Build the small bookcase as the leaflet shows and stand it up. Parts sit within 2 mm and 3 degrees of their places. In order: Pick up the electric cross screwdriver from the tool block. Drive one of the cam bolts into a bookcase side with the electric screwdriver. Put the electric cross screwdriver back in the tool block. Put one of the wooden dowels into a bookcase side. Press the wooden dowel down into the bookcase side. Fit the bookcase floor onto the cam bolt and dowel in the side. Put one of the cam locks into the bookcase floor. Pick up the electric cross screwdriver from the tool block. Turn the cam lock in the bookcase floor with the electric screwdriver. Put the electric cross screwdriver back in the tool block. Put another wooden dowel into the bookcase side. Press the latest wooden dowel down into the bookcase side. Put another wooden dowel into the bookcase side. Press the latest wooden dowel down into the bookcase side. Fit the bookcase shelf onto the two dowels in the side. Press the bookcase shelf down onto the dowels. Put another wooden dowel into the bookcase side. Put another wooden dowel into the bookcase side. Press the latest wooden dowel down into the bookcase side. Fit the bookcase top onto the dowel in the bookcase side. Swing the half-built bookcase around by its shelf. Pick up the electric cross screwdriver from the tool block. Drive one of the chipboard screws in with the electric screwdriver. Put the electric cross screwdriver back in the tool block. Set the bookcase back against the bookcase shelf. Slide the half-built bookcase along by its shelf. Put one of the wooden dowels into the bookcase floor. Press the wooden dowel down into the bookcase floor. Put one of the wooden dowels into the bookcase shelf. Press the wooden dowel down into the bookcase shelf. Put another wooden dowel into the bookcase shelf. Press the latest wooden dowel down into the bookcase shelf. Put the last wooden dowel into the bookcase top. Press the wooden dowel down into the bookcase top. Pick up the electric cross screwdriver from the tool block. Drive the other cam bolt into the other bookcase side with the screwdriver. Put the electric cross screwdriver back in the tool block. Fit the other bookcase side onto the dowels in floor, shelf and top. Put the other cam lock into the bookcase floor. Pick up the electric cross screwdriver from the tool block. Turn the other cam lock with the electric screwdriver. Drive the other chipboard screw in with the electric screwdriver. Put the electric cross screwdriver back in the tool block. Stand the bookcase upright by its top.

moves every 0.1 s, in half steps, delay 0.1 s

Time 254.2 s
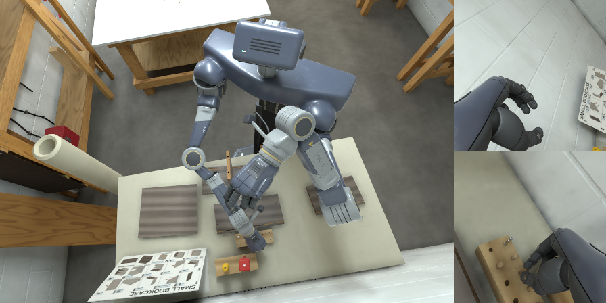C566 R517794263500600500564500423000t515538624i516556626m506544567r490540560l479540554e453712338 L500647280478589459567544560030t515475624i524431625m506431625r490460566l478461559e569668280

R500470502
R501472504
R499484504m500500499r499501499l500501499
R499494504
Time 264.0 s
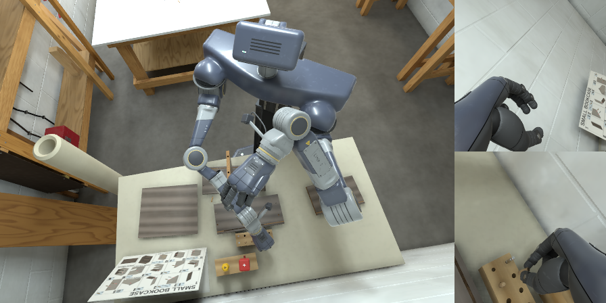C566 R524788264500600500562500422000t515538625i516557626m507545564r490542558l478541552e454705335 L498648281474586456566549557030t515475624i524431625m506431625r490460566l478461559e570669280

R424470549e416458521
R415466560
R409464563
R411464560e414464550
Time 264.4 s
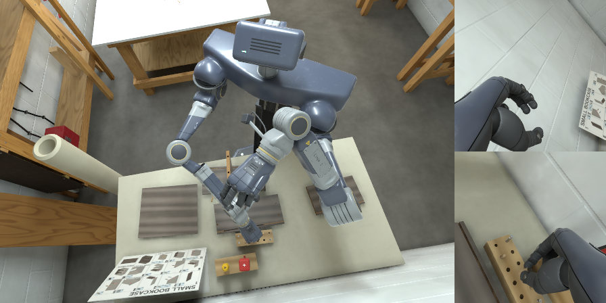C566 R507782275501600499563499422000t515538625i516557626m507545564r490542558l478541552e434696342 L497648282474586456566549557030t515475624i524431625m506431625r490460566l478461559e570669280

R411464560e419462557
R413464562e420464567
R416468568e427470572
R419476575e432474582
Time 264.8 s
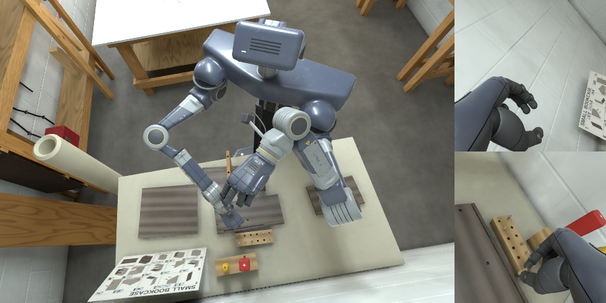C566 R488774288501600499562499422000t515538625i516557626m507545564r490542558l478541552e417687357 L497649282474586456566549557030t515475624i524431625m506431625r490460566l478461559e570669280

R428494582e440484583
R439514589e452496579
R445530590e460502576
R447540590e466510577
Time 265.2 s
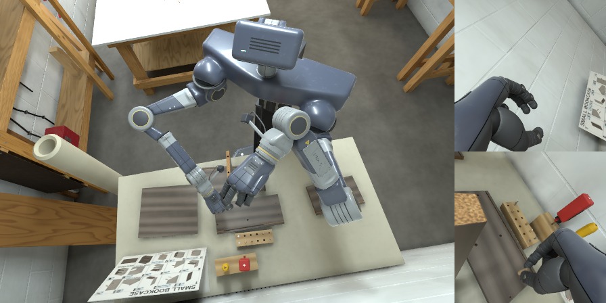C566 R473775306501600499563499422000t515538625i516557626m507545564r490542558l478541552e406685375 L497649282475586456566549557030t515475624i524431625m506431625r490460566l478461559e570669280

R449544589
R449544589e473530596
R447542590e479542614
R447542590e490548624
